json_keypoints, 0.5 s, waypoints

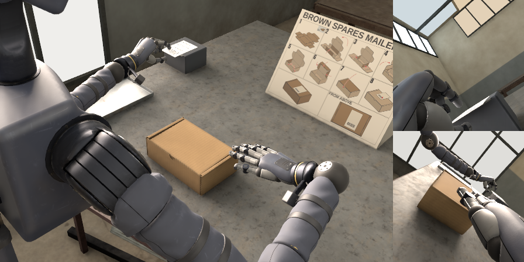R 481 -217 778, -3 41 -91, 2 91 41, 30, tips 57 104 74, 27 144 97, 4 153 102, -18 145 98, -40 123 85. L 745 425 804, 89 0 -47, -47 -1 -89, 15, tips 15 -26 124, 15 -68 126, 6 -43 74, -9 -40 66, -21 -39 60. Base. Camera -195 -682 1565, 56 56 -61, 72 -70 1
{"right": {"points": [484.2, -265.6, 887.4, 480.5, -239.3, 767.8, 481.7, -194.0, 788.0], "thumb": [56.6, 103.7, 74.3], "index": [26.9, 143.7, 97.1], "middle": [4.0, 152.9, 102.2], "ring": [-17.8, 144.6, 97.7], "little": [-40.0, 122.9, 85.3]}, "left": {"points": [639.0, 425.2, 860.0, 737.1, 425.4, 788.8, 753.2, 425.6, 819.5], "thumb": [15.0, -25.9, 124.3], "index": [15.0, -67.5, 125.6], "middle": [6.4, -43.5, 74.2], "ring": [-9.5, -39.9, 66.0], "little": [-21.4, -39.1, 59.8]}, "base": [0.0, 0.0, 0.000]}

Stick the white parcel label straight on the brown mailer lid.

{"right": {"points": [484.4, -265.8, 887.2, 480.7, -239.3, 767.6, 481.9, -194.2, 787.8], "thumb": [54.9, 103.9, 74.3], "index": [26.9, 143.7, 97.2], "middle": [4.1, 152.5, 102.7], "ring": [-17.8, 145.1, 97.1], "little": [-39.9, 122.2, 85.8]}, "left": {"points": [652.3, 424.9, 858.3, 750.2, 425.3, 786.8, 766.6, 425.6, 817.8], "thumb": [15.0, -25.4, 124.5], "index": [15.5, -67.8, 125.7], "middle": [6.3, -43.5, 74.2], "ring": [-9.5, -40.0, 66.4], "little": [-21.1, -39.1, 60.1]}, "base": [0.0, 0.1, 0.000]}
